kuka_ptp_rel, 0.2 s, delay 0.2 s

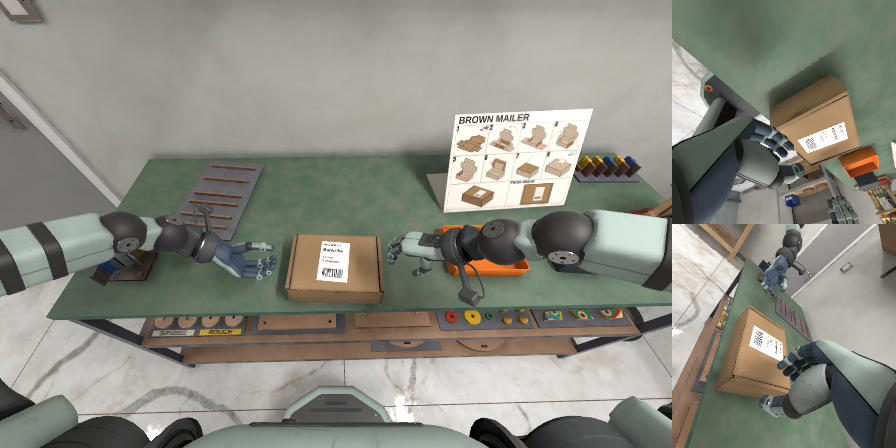R joints 137 61 35 134 23 -2 -80, 397 -146 975, 5 11 -99, 52 85 12, 40, tips 12 13 104, 17 65 105, 3 65 105, -10 66 102. L joints 119 63 39 114 20 -34 80, 433 148 962, 21 -97 -7, 28 -1 96, 20, tips 13 -23 104, 18 -55 105, 4 -56 105, -11 -55 102. Torso joints 741. Base. Head 0 52. Camera 128 -1 1467, 61 0 -79, 0 -100 0

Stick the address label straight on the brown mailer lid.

R: PTP_REL {A1 -5.94, A2 -10.13, A3 3.19, A4 -6.71, A5 -2.96, A6 -1.86, A7 0.79}
R: GRIP(39.7)
L: PTP_REL {A1 0.24, A2 0.17, A3 -0.01, A4 0.44, A5 0.15, A6 0.29, A7 0.05}
L: GRIP(19.4)
